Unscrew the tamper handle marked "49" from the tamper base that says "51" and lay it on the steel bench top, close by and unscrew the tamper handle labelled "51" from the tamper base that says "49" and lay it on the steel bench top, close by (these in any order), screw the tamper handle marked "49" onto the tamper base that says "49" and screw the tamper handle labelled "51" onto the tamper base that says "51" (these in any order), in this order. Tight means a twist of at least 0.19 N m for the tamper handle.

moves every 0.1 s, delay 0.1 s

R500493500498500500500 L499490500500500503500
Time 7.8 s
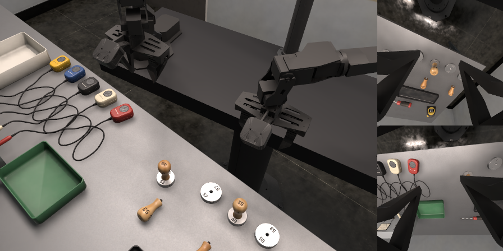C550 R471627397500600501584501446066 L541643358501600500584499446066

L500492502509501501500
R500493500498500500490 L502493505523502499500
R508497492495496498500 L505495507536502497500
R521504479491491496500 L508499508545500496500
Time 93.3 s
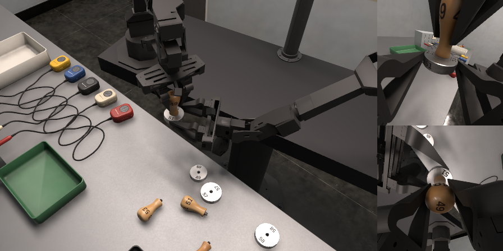C550 R489637380500600497413499450027 L488646383402500522522500598051

R502494499498475501500
R502494499498450501500
R502495499498431502500
R502495499498423502500
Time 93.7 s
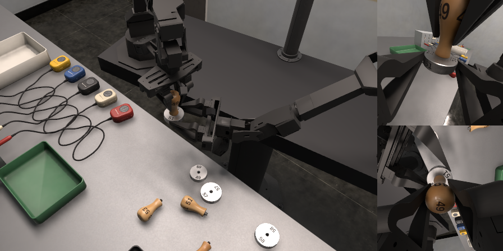C550 R490637380500600497441498420027 L488646383402501522522500598051

R502495499498421502500
R502495499498420502500
R502495499498420502500
R502495499498421502500
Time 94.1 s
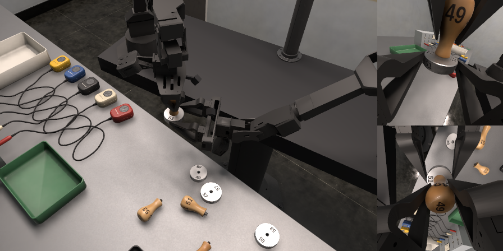C550 R490637380500600497525497403027 L488646383402501522522500598051

R502495499498421502500
R502494499498421502500
R501494498498420502500
R501494498498420503500
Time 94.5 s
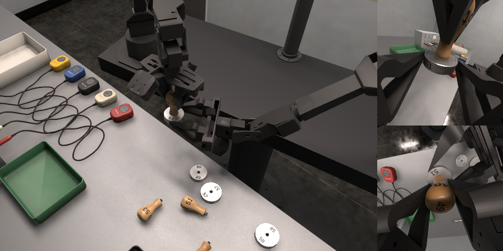C550 R490637380500600497591499458027 L488646382402501522522500598051

R501494498498421503500
R500494498498421503500
R500494498498421503500
R501494499498420502500
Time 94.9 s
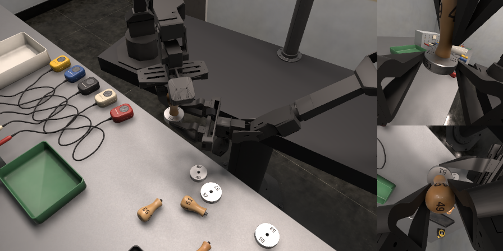C550 R490637380500600497594501534027 L488646382402501522522501598051

R501494498498421502500
R501494498498421502500
R501494498497421503500
R501494498497421502500
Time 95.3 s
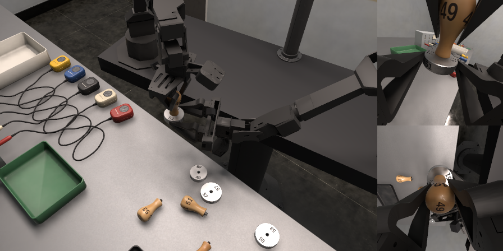C550 R490637381500600497533502594027 L488646382402501522522502598051

R501494498497421502500
R501494498497420502500
R501494498497420502500
R501494498497421502500
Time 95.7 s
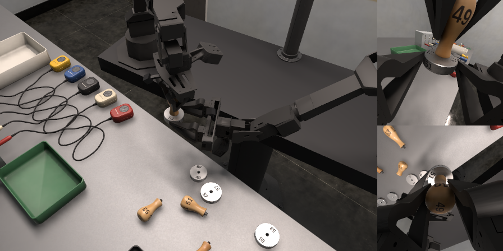C550 R490637380500600497439502579027 L488646382402501522522502598051

R501494498497421502500
R501494498497425502500
R501494499497445501500
hold
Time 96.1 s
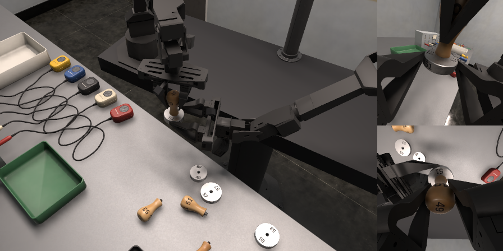C550 R490637380500600497400501509027 L488646382402501522522501598051

R501494499498488500500
hold
hold
R501493500498499499510
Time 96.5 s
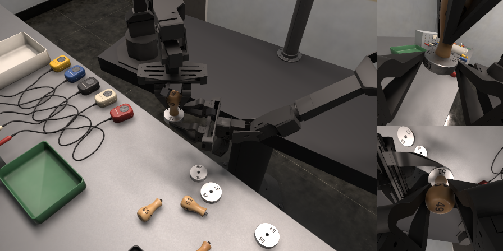C550 R490637380500600497400500499027 L488646382402501522522501598051

hold
hold
hold
R501493500498504499500
R500489502497524498500
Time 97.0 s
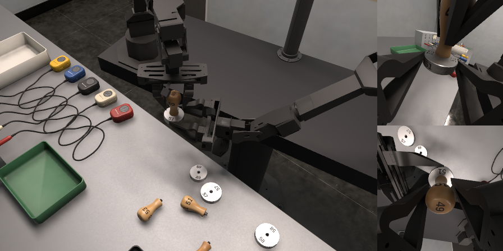C550 R490637380501600497400501499037 L488646382402501522522501598051

R500485503496549496500
R500484504496568495500
R501482503496576495500
R501480503496579495500
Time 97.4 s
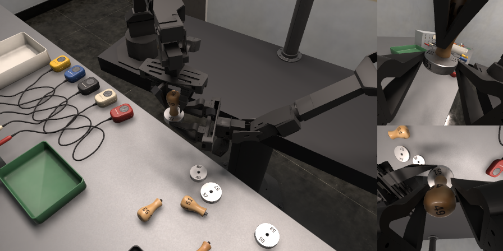C550 R490638380501600497419502558037 L488646382402501522522501598051

R501481502496579494500
R501481502496579494500
R500481502496579494500
R500481502496579494500
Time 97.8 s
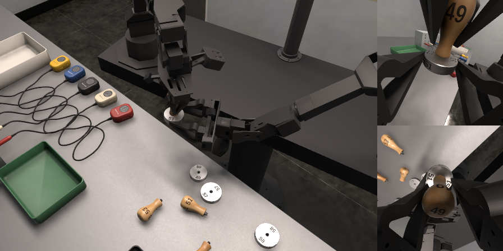C550 R490638381501600497494503600037 L488646382402501522522501598051

R500480502496578494500
R500480502496578494500
R500479502496578494500
R500480502496579494500
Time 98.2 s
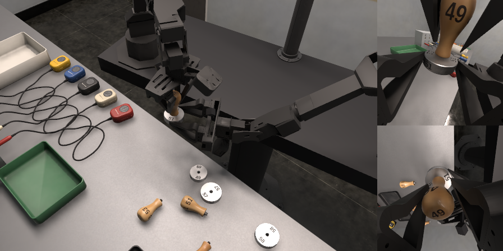C550 R490638381501600497566502576037 L488646382402501522522501598051

R500480501496579494500
R500480501497579494500
R500480501497579494500
R500480501497579494500
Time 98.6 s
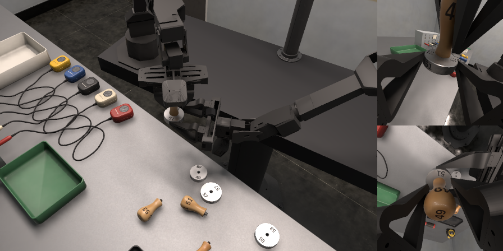C550 R490638381501600497599499486037 L488646382402501522522501598051

R500480500496579494500
R500480500496579494500
R500480500496579494500
R500480501497579494500
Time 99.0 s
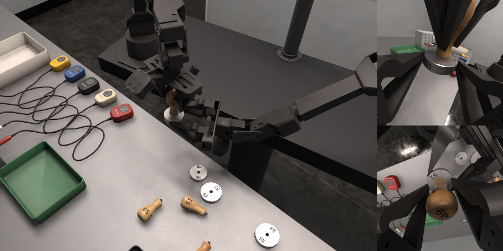C550 R490638381501600497551497414037 L488646382402501522522501598051

R500480501497579494500
R499480501497578494500
R499479501497578495500
R499480501497579495500
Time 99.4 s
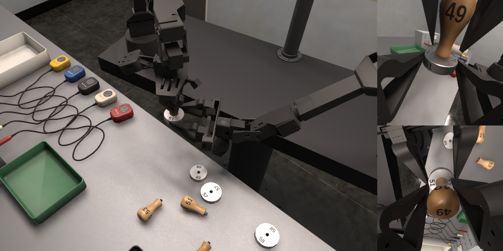C550 R490638381501600497466497406037 L488646382402501522522501598051

R499480501496575495500
R499480501496554496500
R499480501495530497500
hold
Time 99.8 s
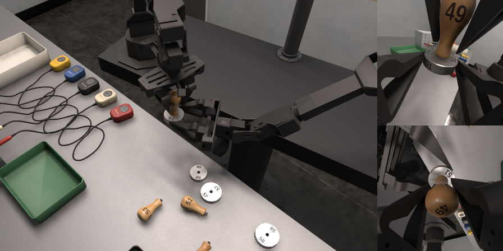C550 R490638381501600497415499447037 L488646382402501522522501598051

hold
R500480501495501499463
hold
hold
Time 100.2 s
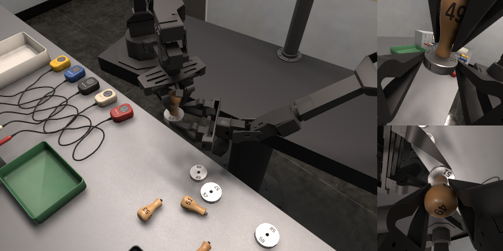C550 R490638381501600497413499450025 L488646383402501522522501598051

hold
R500480501495496498500
R500481501495476499500
R500481501494451500500
R500482501493432500500
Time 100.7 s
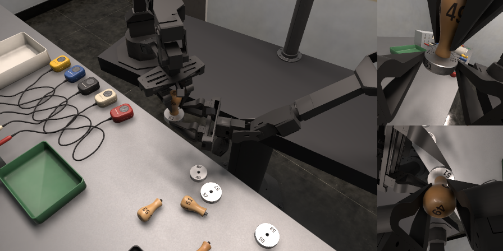C550 R490638381501600497426498433025 L488646383402501522522501598051

R500481501493423500500
R500481502492421501500
R500481502492420501500
R499481502492420502500
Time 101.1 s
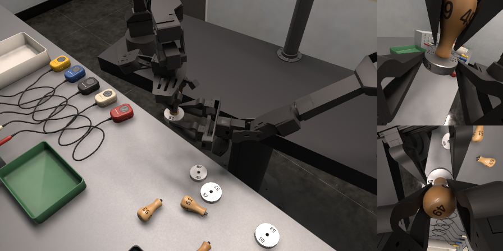C550 R490639381504600496503496400024 L488646383403501522522502597051

R499481502492420503500 L499475499
R498481502491421503500
R498481502491421503500
R499481502491421503500
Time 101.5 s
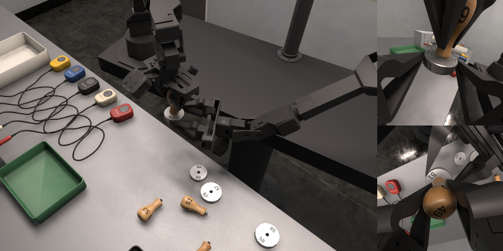C550 R490639381504600496580494440024 L488646383403501522522503597051

R499480502492421504500
R499480502492421504500
R499480502492421504500
R499480502492421504500
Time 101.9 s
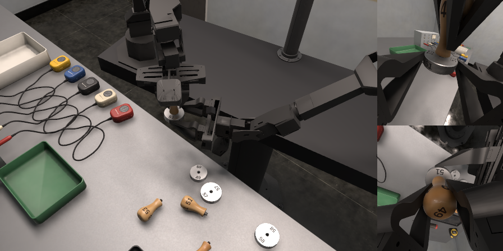C550 R490639381505600496599496514024 L488646383403501523523503597051

R498481501491421504500
R498481501491421504500
R498481501491421504500
R498481501491421504500
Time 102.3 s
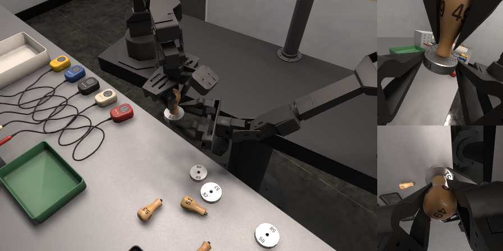C550 R490639381505600496542502591024 L488646383403501522522502597051

R498481500491421504500
R498481500491421504500
R498481500491421504500
R498481500491421504500
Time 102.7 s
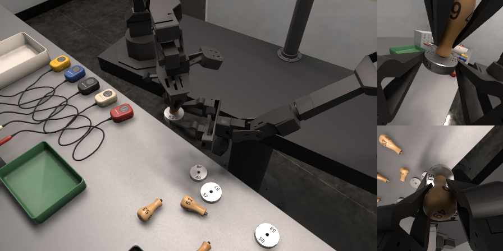C550 R490639381505600496456506590024 L488646383403501522522502597051

R498481500491421504500
R498481500491421504500
R498481500491425503500
R499481500492446502500
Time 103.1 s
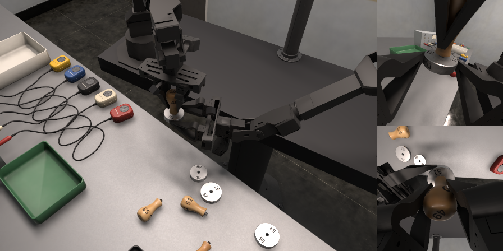C550 R490639381504600496403505522023 L488646383403501522522502597051

R499481500494470500500
hold
R499481500495496499500
hold
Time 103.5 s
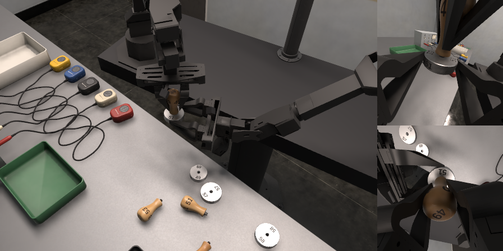C550 R490639381505600496400504497023 L488646383403501522522502597051

hold
R499481500495500499514
hold
hold
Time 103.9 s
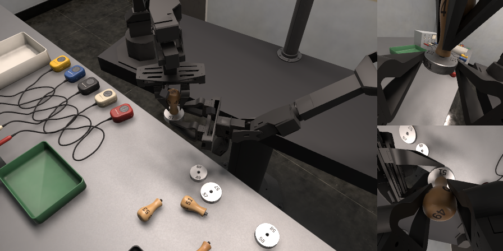C550 R490639381504600496400504496037 L488646383403501522522501597051

hold
R499480500495504498500
R500478500496523497500
R500476499497546495500
R500474499497564494500
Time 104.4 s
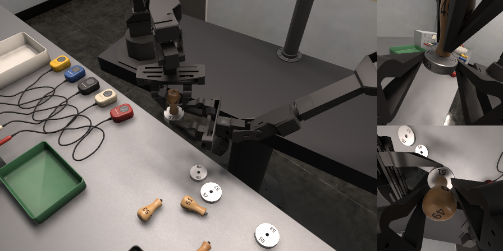C550 R490639381504600496401505516037 L488646383403501522522501597051

R499472499498572493500
R499473500498574493500
R498473500498574493500
R498473500498573493500
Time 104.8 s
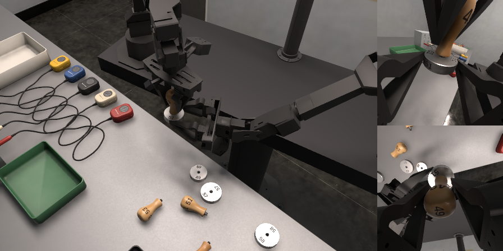C550 R490638381505600495444507583037 L488646383403501522522501597051

R498473500498573493500
R499474500498573493500
R499475500499574493500
R499476501499574493500
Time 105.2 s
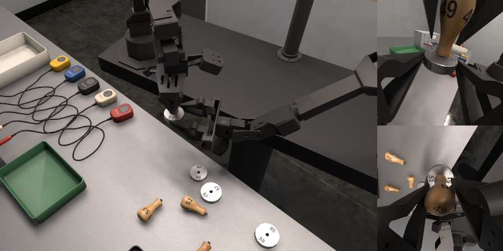C550 R490637381505600495523504597037 L488646383403501522522501597051

R499476501499574493500
R499477500499574493500
R499477500499574493500
R499478500499574493500
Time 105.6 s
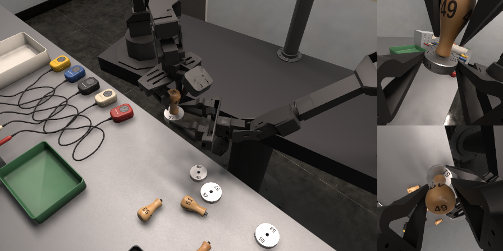C550 R490637381505600495582499558037 L488646383403501522522501597051

R500478499499574493500
R499479499499574493500
R499479499499574493500
R499480499499574493500
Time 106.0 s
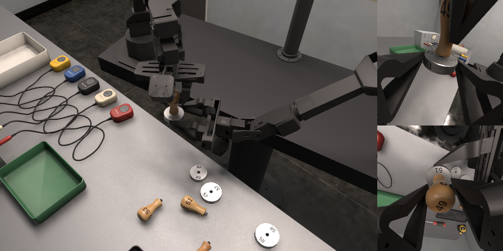C550 R490636381505600495595494469037 L488646383403501522522501597051

R500480499499574493500
R500480499499574492500
R500480500499573492500
R500480499499573492500
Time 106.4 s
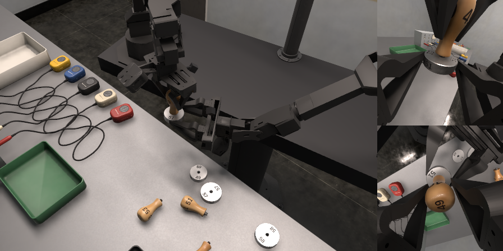C550 R490636381505600495540493409037 L488646383403501522522501597051

R499480500499573493500
R499480500499574493500
R499480500499574493500
R499480500499574493500
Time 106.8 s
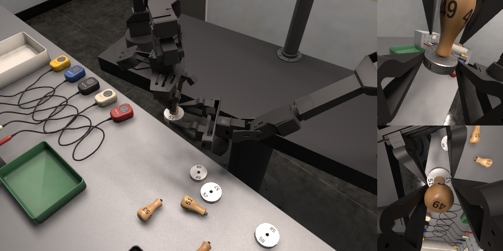C550 R490636381505600494470496405037 L488646383403501522522501597051

R499480501499570493500
R499480501498551495500
hold
hold
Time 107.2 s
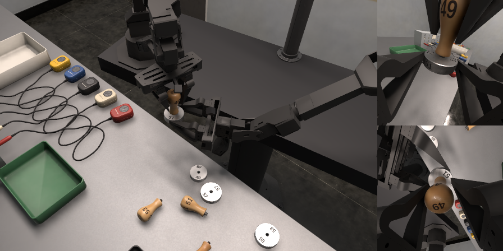C550 R490636380505600494414501449037 L488646383403501522522501597051

R500480501495503498500
hold
R500482501495501499500
R501487501498499502500
R502493501500498505500
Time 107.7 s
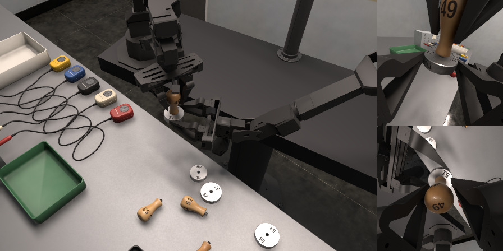C550 R490636380505600494412501452037 L488646383403501522522501597051

R503494501501498505500
R503497499501498504463
hold
hold
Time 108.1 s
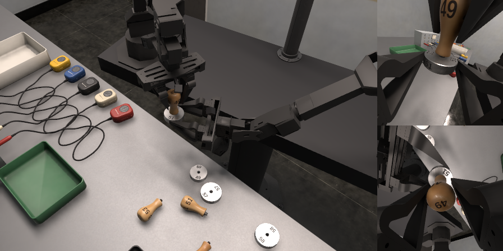C550 R490636381500600496413498450028 L488646383403501522522501597051

hold
R502495499498496500500
R502496499498475501500
R501496499498450502500
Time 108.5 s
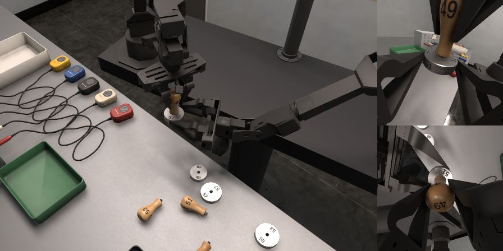C550 R490636381500600496416498445028 L488646383402501522522501597051

R501496499499431502500
R501496500499423503500
R501496499499421503500
R500497499499420503500
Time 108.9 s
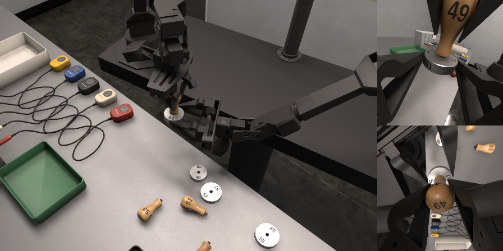C550 R490636381500600496481496402028 L488646383402501522522502598051

R500497499499420503500
R501497499499420503500
R500497499499421503500
R500497498499421503500
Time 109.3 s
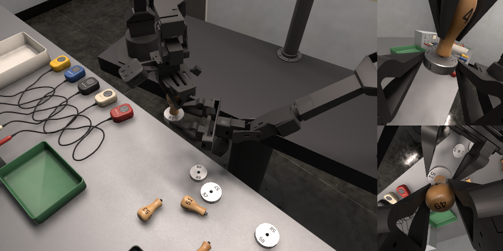C550 R490636381500600496565497424028 L488646383402501522522502598051

R500497498499421503500
R501497498499420503500
R501497498499420503500
R501496498499420503500
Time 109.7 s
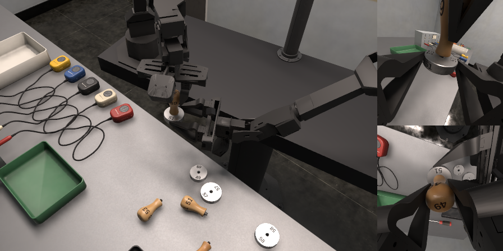C550 R490636381500600496600500503028 L488646383402501522522502598051

R501496498499421503500
R500496499498421503500
R500496499498421503500
R500496499498421503500
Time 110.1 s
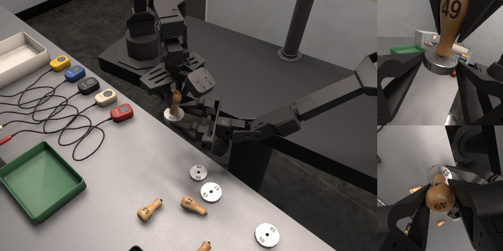C550 R490636381500600496561503579028 L488646382402501522522502598051

R500496499498420503500
R500496499498420503500
R500496499498420503500
R500496499498421503500
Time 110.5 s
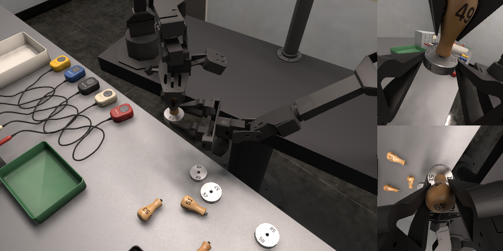C550 R490636381500600496476504597028 L488646382402501522522502598051

R501496499498421503500
R501496499498421503500
R501496499498421503500
R501496499498425503500
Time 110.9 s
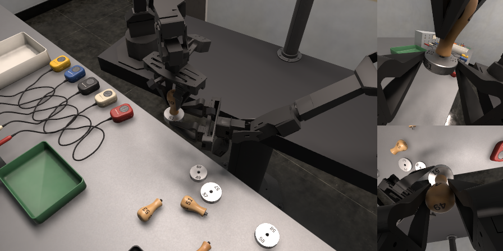C550 R490636380500600496410502543028 L488646383402501522522502598051

R501496499498445502500
R501496499498469501500
hold
hold
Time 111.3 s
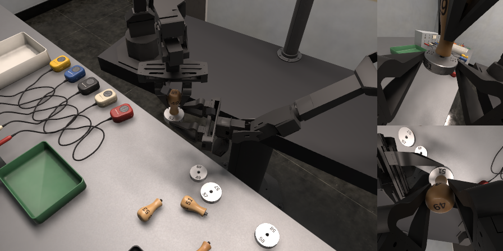C550 R490636380500600496400500497028 L488646383402501522522502598051

L499475501501500505510
hold
hold
hold
